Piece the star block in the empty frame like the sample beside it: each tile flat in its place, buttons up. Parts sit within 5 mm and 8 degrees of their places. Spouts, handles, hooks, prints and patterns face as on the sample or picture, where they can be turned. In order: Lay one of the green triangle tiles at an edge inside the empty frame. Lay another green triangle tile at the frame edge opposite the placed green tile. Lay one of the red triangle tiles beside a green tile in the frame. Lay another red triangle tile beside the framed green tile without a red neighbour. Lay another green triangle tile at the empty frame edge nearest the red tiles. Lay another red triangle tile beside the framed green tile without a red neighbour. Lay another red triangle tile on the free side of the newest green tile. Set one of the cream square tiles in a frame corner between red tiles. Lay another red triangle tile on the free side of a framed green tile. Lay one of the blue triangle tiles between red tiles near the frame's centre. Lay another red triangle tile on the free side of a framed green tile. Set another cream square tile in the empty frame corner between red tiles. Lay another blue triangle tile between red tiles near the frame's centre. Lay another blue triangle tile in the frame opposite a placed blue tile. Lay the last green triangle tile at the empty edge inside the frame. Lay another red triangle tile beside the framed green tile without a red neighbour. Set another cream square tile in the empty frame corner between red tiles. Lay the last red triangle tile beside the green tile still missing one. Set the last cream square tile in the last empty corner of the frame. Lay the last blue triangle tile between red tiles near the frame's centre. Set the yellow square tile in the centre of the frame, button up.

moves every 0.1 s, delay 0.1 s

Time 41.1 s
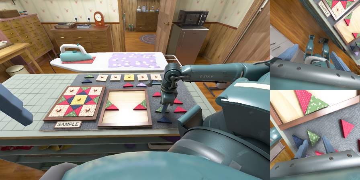C543 R538610330501600500508500600049e609542310 L446537260500600500581500558110e396486204 E465543

R500514499
R500511499
R500507500
hold
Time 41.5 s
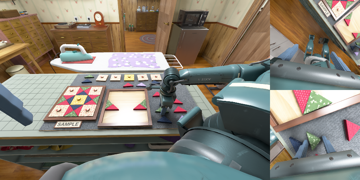C543 R538615330501600499508501600049e608541311 L446537260500600500581500558110e396486204 E465543

R500501500
R500501500501500500484
hold
R500500500500500500500
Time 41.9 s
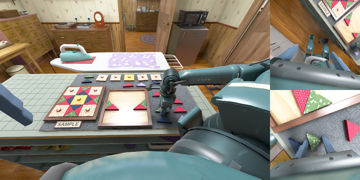C543 R538615330501600500508500600040e608541312 L446537260500600500581500558110e396486204 E465543

hold
hold
hold
R500493500
R500486500
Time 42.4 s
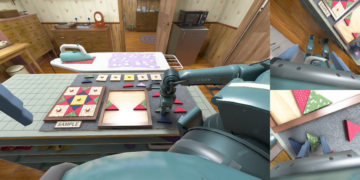C543 R538615330501600500508500600036e608541311 L446537260500600500581500558110e396486204 E465543

R498478499
R495474498
R484477496500499500500
R471482493500498500500
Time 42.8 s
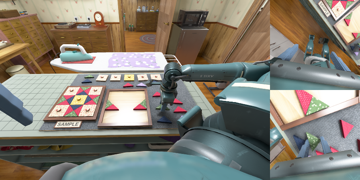C543 R537607330500600500508500600036e608541311 L446537260500600500581500558110e396486204 E465543

R456490490500497500500
R444497487499497500500
R436500484499497500500e433478550
R435499484500496500500e428480542
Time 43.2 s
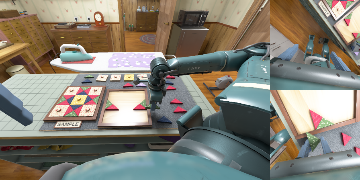C543 R520602326501600500504500600036e594535326 L446537260500600500581500558110e396486204 E465543

R441499485500496501500e431485529
R449499487500497501500
R463498491500498501500
R478498495
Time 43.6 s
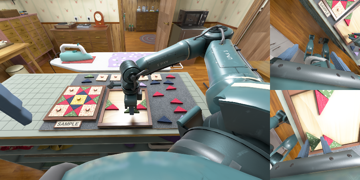C543 R496601319501600500499500600036e565528340 L446537260500600500581500558110e397486204 E465543

R490499498
hold
hold
hold
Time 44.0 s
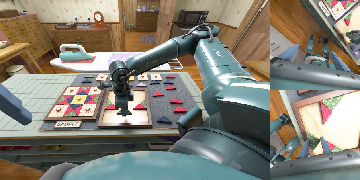C543 R489601318501600500498500600036e558527341 L446537260500600500581500558110e396486204 E465543

hold
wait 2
R501506501
R501513501500500501500
R500519501
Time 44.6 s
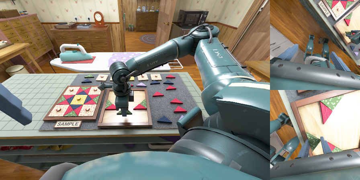C543 R490602318501600500498500600036e558528341 L446537260500600500581500558110e396486204 E465543

R500523500
R500522500
R500517500
R500510500
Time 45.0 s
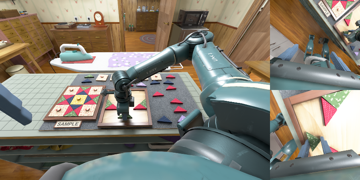C543 R490611318500600500498500600036e557532342 L446537260500600500581500558110e396486204 E465543

R500505500500500500510
R500502500500500500508
R500501500
hold
